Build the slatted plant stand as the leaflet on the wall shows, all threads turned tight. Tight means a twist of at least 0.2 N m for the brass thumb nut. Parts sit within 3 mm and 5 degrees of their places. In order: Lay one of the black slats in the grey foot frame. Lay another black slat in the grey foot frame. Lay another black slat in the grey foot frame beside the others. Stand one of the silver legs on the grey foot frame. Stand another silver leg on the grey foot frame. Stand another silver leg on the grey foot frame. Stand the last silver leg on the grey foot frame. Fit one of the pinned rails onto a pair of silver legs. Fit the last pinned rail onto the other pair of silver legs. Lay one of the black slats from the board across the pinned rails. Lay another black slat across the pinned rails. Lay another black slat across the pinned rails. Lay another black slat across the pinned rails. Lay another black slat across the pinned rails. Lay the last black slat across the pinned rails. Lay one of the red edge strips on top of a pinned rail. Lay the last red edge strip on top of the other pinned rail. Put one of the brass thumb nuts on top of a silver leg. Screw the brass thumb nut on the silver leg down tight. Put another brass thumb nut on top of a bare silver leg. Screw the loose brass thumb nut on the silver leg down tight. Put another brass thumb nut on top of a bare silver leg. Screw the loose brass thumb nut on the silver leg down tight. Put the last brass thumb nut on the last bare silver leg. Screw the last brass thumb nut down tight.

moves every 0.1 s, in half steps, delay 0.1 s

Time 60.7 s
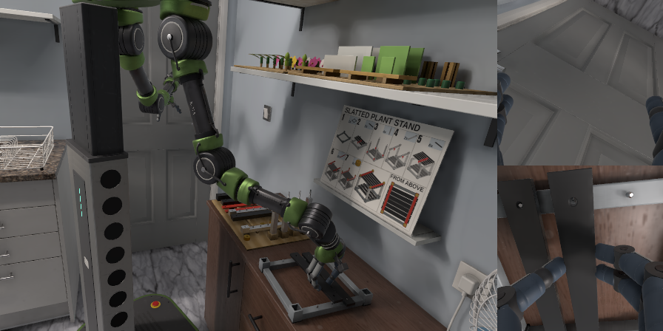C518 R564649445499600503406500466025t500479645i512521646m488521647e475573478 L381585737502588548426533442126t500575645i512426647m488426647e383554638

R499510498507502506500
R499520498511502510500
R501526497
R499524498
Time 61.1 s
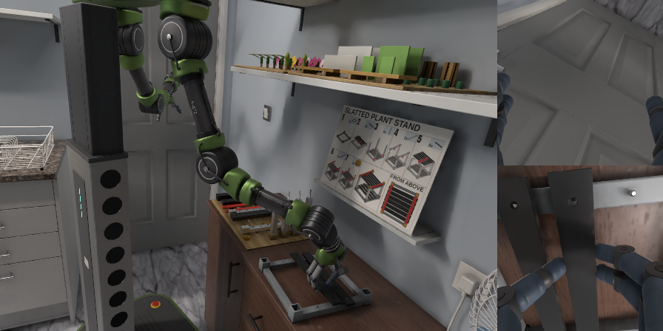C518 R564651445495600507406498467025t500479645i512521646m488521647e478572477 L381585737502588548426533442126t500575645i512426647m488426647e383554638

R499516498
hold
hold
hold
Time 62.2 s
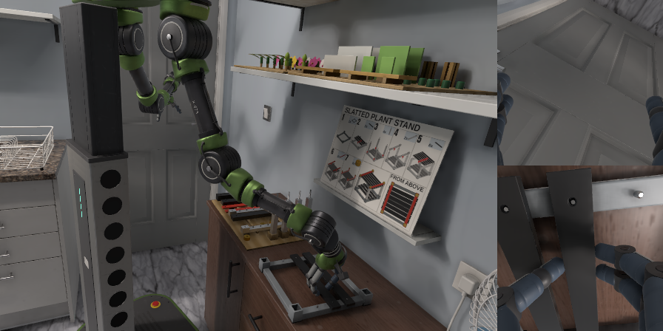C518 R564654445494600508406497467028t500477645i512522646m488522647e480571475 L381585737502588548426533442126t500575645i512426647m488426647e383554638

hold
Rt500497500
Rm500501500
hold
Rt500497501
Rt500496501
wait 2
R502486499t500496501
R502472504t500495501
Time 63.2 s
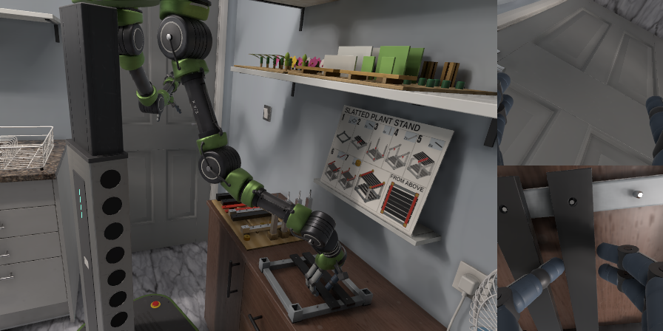C518 R564654445494599508406497467032t500476645i512524646m488525647e480571475 L381585737502588548426533442126t500575645i512426647m488426647e383554638

R499460522500494500500
R492456545500486500500t500497500
R488448574500476500500t500501500i500501500m500501500
R484438595499470498500
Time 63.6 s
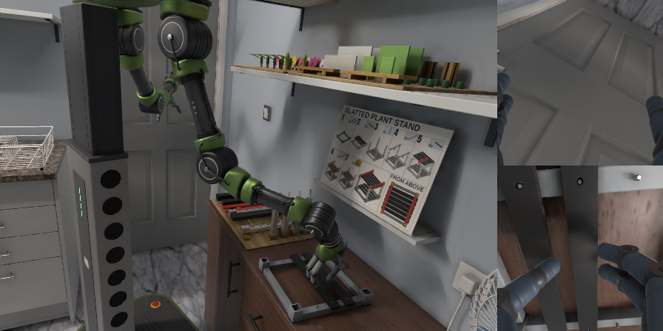C518 R564646451494600508408497460036t500471646i512525646m488525647e476573479 L381585737502588548426533442126t500575645i512426647m488426647e383554638

R482432609499468498500
R482430614499468498500i500501500
R482430614500466500500
R481428612500466500500
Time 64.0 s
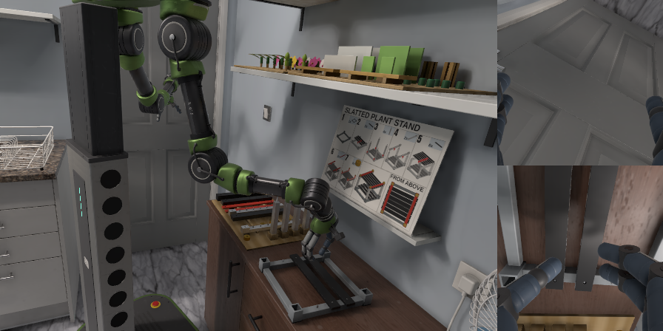C518 R561635471494600505418498443036t500473646i512526646m488526647e469576486 L381585737502588548426533442126t500575645i512426647m488426647e383554638

R478428611500468500500
R477428609500468500500
R475428610502468499500
R475426610502468499500
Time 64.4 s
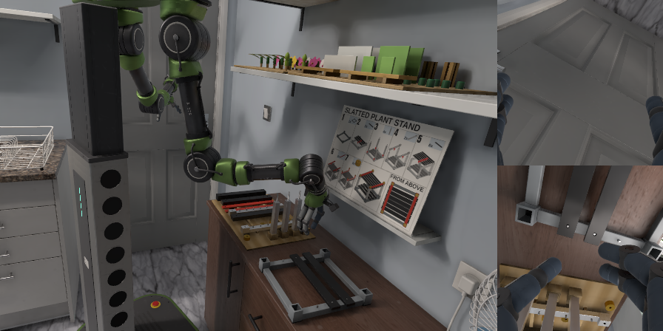C518 R558622490494600503430498428036t500473646i512526647m488526647e464577490 L381585737502588548426533442126t500575645i512426647m488426647e383554638

R473428609501470497500
R471430610501470497500
R469434611502470499500
R469440615502468499500
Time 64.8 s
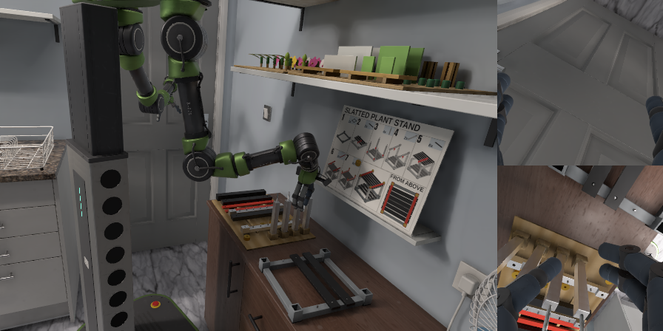C518 R553610509495600502444498417036t500473646i512526647m488526647e463577493 L381585737502588548426533442126t500575645i512426647m488426647e383554638

R466450619502468499500
R465464621502468499500
R464482624502468499500
R464500624502466499500
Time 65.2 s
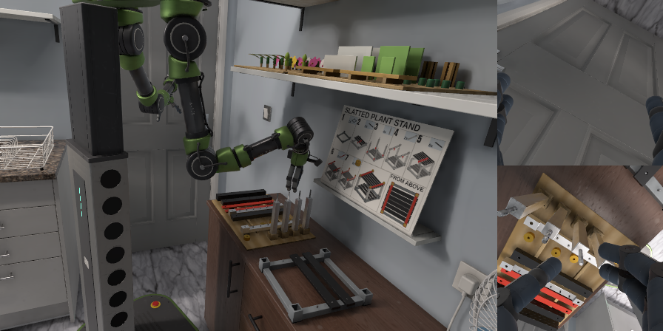C518 R548603528495600501459499409036t500473646i512526647m488526647e464577496 L381585737502588548426533442126t500575645i512426647m488426647e383554638

R462520625502466499500
R463534622501468497500
R464546618501468497500
R462554614501470497500
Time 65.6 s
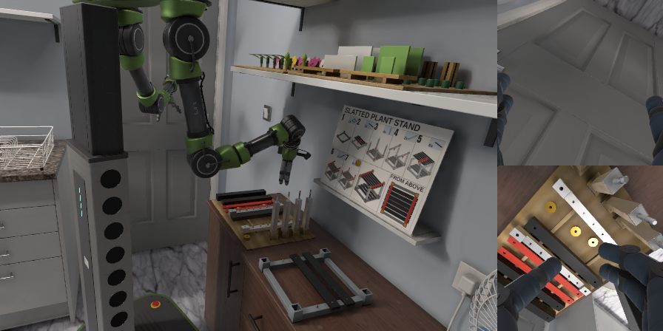C518 R542607550496600499478498403036t500473646i512526647m488526647e464577499 L381585737502588548426533442126t500575645i512426647m488426647e383554638

R461560612502470499500
R459562609504470498500
R457564608504470498500
R454562607504470498500
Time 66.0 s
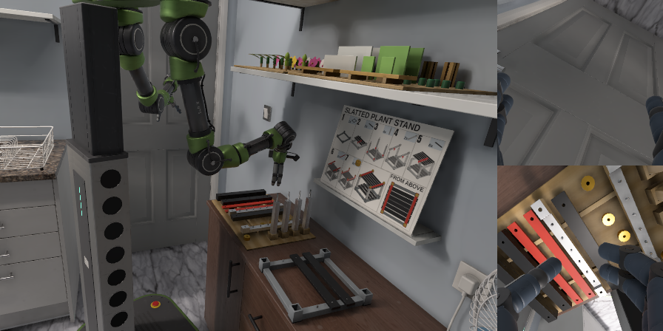C518 R535617569497600499496499400036t500473646i512526647m488526647e465576504 L381585737502588548426533442126t500575645i512426647m488426647e383554638

R451562606502470499500
R449560605502470499500
R447560606503470497500
R444558605504470498500
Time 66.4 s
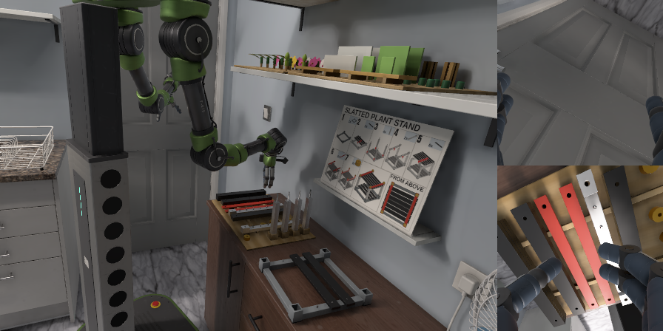C518 R527628588498600499514499401036t500473646i512526647m488526647e468575510 L381585737502588548426533442126t500575645i512426647m488426647e383554638

R444558603504470498500
R446554599504470498500
R450550589504474498500
R458542572502478499500
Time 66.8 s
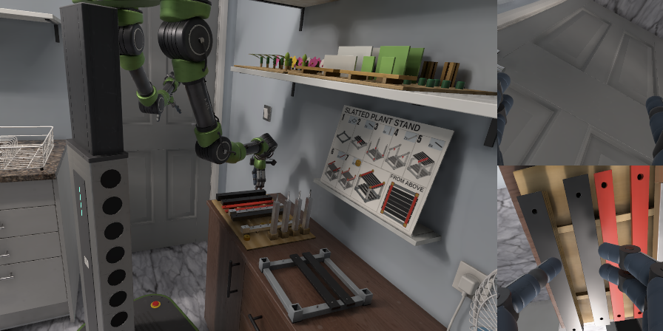C518 R518638607500600500531500405036t500473646i512526647m488526647e471572520 L381585737502588548426533442126t500575645i512426647m488426647e383554638

R472530544
R487520519
R496510502502498499500
hold
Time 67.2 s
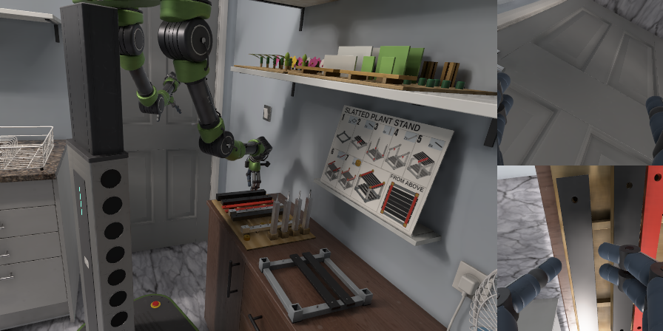C518 R513644614500600500539500408036t500473646i512526647m488526647e473568528 L381585737502588548426533442126t500575645i512426647m488426647e383554638

hold
R499500498
hold
hold
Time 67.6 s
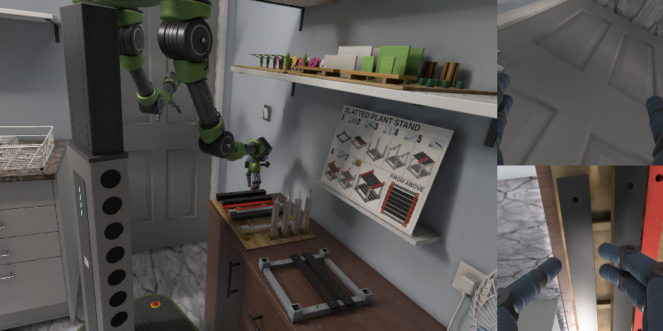C518 R513644614500600500539500408036t500473646i512526647m488526647e472568528 L381585737502588548426533442126t500575645i512426647m488426647e383554638

R501510497
R500522496
R500530496
R498528496
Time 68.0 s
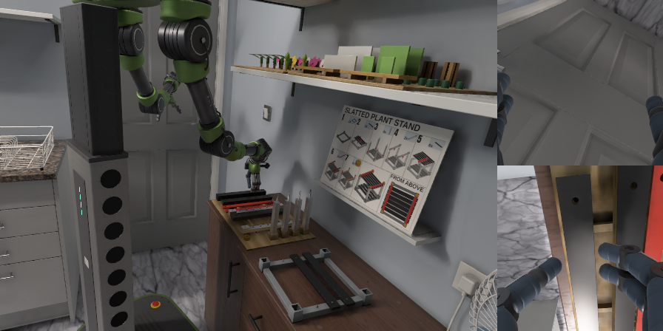C518 R513647614500600500539500408036t500473646i512526647m488526647e473568529 L381585737502588548426533442126t500575645i512426647m488426647e383554638

R499520498
hold
hold
hold
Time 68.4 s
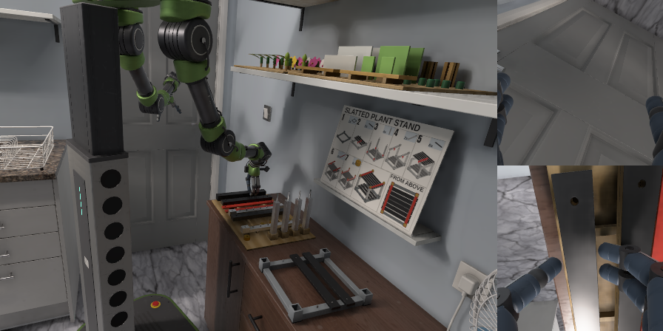C518 R513650614500600500539500408036t500473646i512526647m488526647e474567530 L381585737502588548426533442126t500575645i512426647m488426647e383554638

Rt500504500i500496500m500495500
Rt500505500i500495500
Rt500505500m500495500
Rt500505500i500495500m500494500
Rt500500499i500498500m500499500
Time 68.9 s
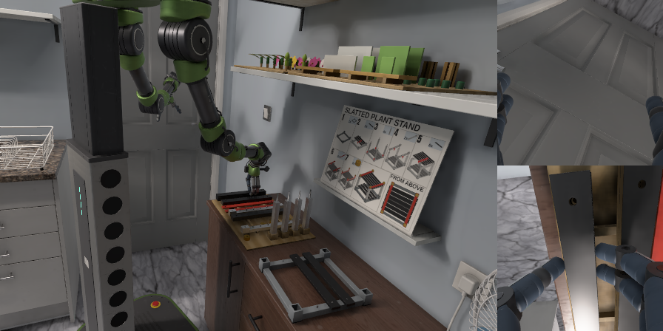C518 R513650614500600500539500408028t500477646i512522647m488522647e474567530 L381585737502588548426533442126t500575645i512426647m488426647e383554638

Rt500505498i500496499m500496498
Rt500511496i500493497m500492497
Rt500515495i500490496m500489496
hold
Ri500490497
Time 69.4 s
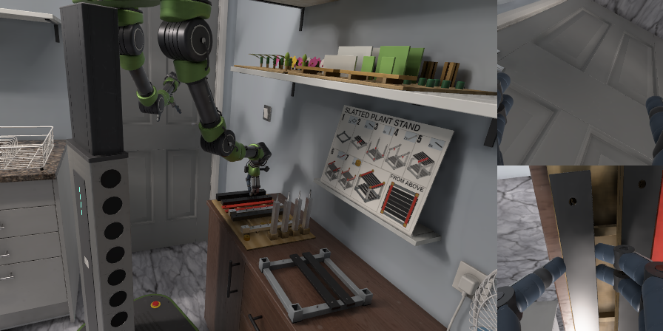C518 R513650614500600500539500408025t500479645i512521646m488521646e474567530 L381585737502588548426533442126t500575645i512426647m488426647e383554638

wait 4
R500496496
hold
hold
hold
R498482496
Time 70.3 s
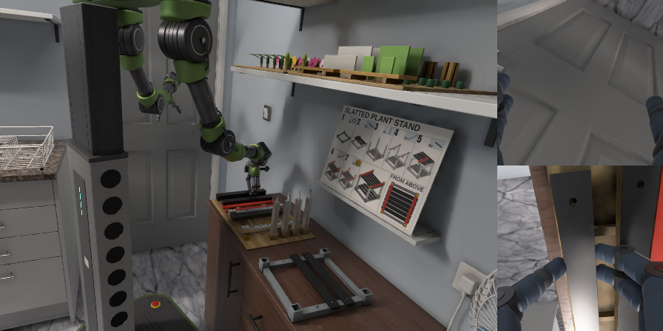C518 R513650614500600500539500408025t500479645i512521646m488521646e473567529 L381585737502588548426533442126t500575645i512426647m488426647e383554638

R499464494
R506456480501506502500
R515456460501510502500
R526454431501520502500
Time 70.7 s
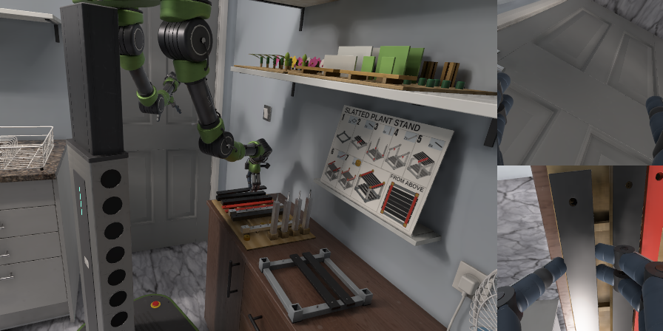C518 R514645613500600500537500407025t500479645i512521646m488521646e472569527 L381585737502588548426533442126t500575645i512426647m488426647e383554638

R534448405498526501500
R539444388498530501500
R541440382498532501500
R538438381500532500500
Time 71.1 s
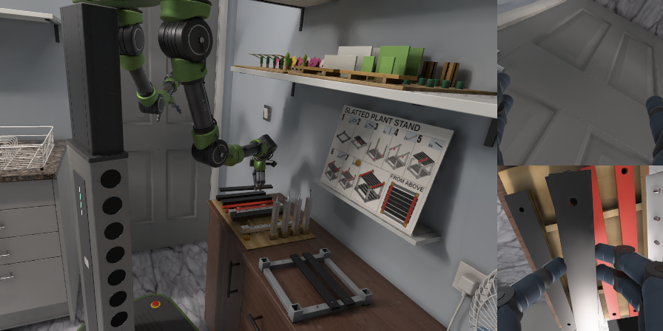C518 R520636597500600500523501403025t500479645i512521646m488521646e468573516 L381585737502588548426533442126t500575645i512426647m488426647e383554638

R536438382500532500500
R534436381498530501500
R532436382498530501500
R529434381499530503500
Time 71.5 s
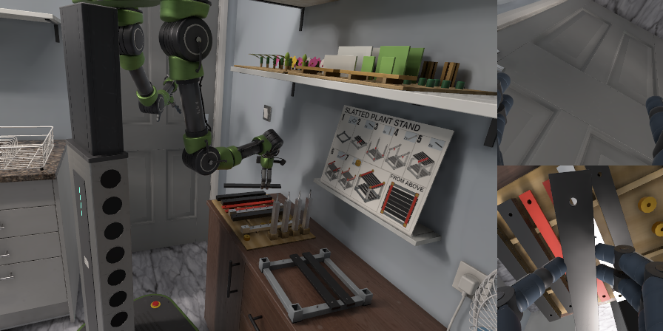C518 R527624575499600501502501400025t500479645i512521646m488521646e460577503 L381585737502588548426533442126t500575645i512426647m488426647e383554638

R527434382499532503500
R523432382498532501500
R520434381498530501500
R519438377498530501500
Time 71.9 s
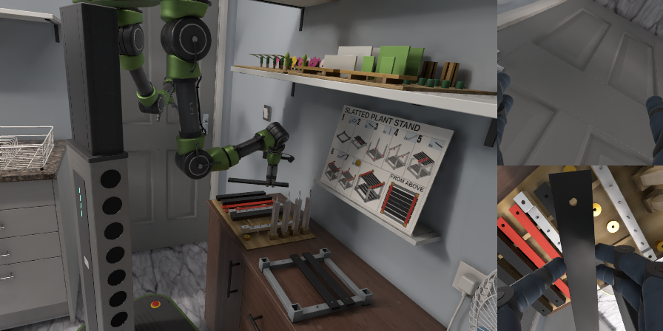C518 R530614557499600501486501401025t500479645i512521646m488521646e456578498 L381585737502588548426533442126t500575645i512426647m488426647e383554638

R521442376498530501500
R521452372498532501500
R522462369498532501500
R523480367499534503500
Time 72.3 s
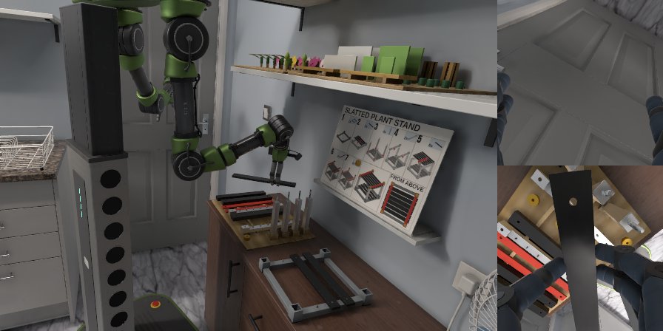C518 R534604533499600501466501406025t500479645i512521646m488521646e451578494 L381585737502588548426533442126t500575645i512426647m488426647e383554638

R527494367499534503500
R530514368500532500500
R530528368500532500500
R529544370498532501500
